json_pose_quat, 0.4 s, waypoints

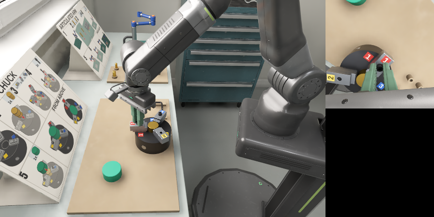R 501 190 109, 0 0 -100, 92 -38 0, 12. Base. Camera 275 678 602, 22 -74 -64, -95 -31 4
{"arm": {"position": [0.501, 0.190, 0.109], "rotation": [0.002, 0.831, 0.556, 0.001], "gripper": 0.012}, "base": [0.000, 0.000, 0.000]}

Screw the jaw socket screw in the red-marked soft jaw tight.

{"arm": {"position": [0.502, 0.190, 0.110], "rotation": [0.003, 0.881, 0.474, -0.001], "gripper": 0.000}}
